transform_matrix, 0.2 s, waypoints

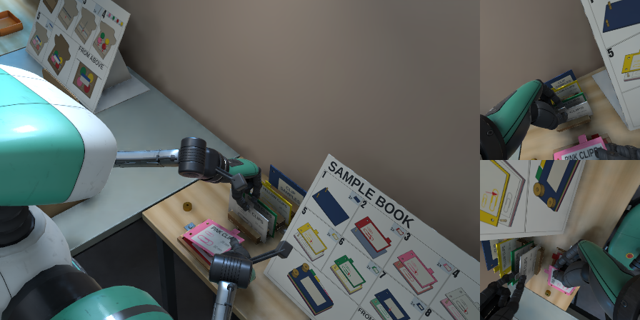R 482 24 57, 51 82 -25, 11 -36 -93, 0, tips 15 39 124, 21 51 126, 4 51 125, -12 48 122, -27 49 109. L 568 72 93, 11 -17 -98, -99 -7 -9, 2, tips 15 -34 125, 16 -60 126, 7 -44 74, -10 -40 66, -21 -39 59. Base. Camera -54 -510 1000, 52 52 -68, 73 -68 4
right matrix: 0.852 0.114 0.512 0.482 -0.446 -0.355 0.822 0.024 0.276 -0.928 -0.251 0.057; gripper: 0.000; thumb: 0.015 0.039 0.124; index: 0.021 0.051 0.126; middle: 0.004 0.051 0.125; ring: -0.012 0.048 0.122; little: -0.027 0.049 0.109
left matrix: 0.052 -0.993 0.105 0.568 -0.983 -0.069 -0.169 0.072 0.175 -0.095 -0.980 0.093; gripper: 0.002; thumb: 0.015 -0.034 0.125; index: 0.016 -0.060 0.126; middle: 0.007 -0.044 0.074; ring: -0.010 -0.040 0.066; little: -0.021 -0.039 0.059
base: 0.000 0.000 0.000

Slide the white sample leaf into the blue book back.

right matrix: 0.852 0.115 0.511 0.481 -0.446 -0.355 0.822 0.025 0.276 -0.928 -0.251 0.050; thumb: 0.016 0.052 0.120; index: 0.020 0.042 0.122; middle: 0.004 0.049 0.124; ring: -0.012 0.046 0.121; little: -0.027 0.050 0.109
left matrix: 0.052 -0.993 0.105 0.568 -0.983 -0.070 -0.169 0.072 0.175 -0.095 -0.980 0.093; gripper: 0.000; thumb: 0.015 -0.040 0.125; index: 0.017 -0.054 0.126; middle: 0.007 -0.043 0.073; little: -0.022 -0.039 0.059
